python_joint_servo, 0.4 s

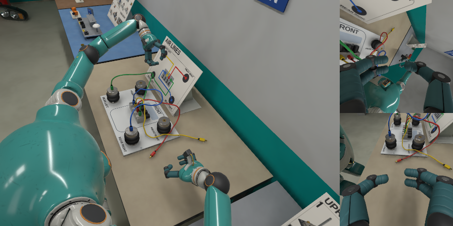R joints 78 79 -45 120 130 -56 37, 408 -76 948, -15 80 -58, 98 19 0, 30, tips 0 -24 130, 12 23 130, -12 23 130. L joints 78 88 -25 61 -42 99 -50, 539 398 1080, 16 -81 -56, 44 -45 78, 30, tips 0 24 130, 12 -23 130, -12 -23 130. Torso joints 386. Base. Camera 162 -477 1668, 33 63 -70, 91 -41 6
right.servo_j([1.362, 1.370, -0.785, 2.088, 2.265, -0.978, 0.643])
right.gripper.move(0.030)
right.move_thumb(0.000, -0.024, 0.130)
right.move_index(0.012, 0.023, 0.130)
right.move_middle(-0.012, 0.023, 0.130)
left.servo_j([1.356, 1.534, -0.431, 1.073, -0.737, 1.730, -0.866])
left.gripper.move(0.030)
left.move_thumb(0.000, 0.024, 0.130)
left.move_index(0.012, -0.023, 0.130)
left.move_middle(-0.012, -0.023, 0.130)
torso.move(0.386)
base.move(0.000, 0.000, 0.000)

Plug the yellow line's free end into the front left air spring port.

right.servo_j([1.361, 1.371, -0.785, 2.089, 2.266, -0.977, 0.642])
right.move_index(0.012, 0.024, 0.131)
right.move_middle(-0.012, 0.024, 0.130)
left.servo_j([1.633, 1.426, -0.642, 1.184, -1.019, 1.728, -0.308])
left.move_index(0.012, -0.024, 0.130)
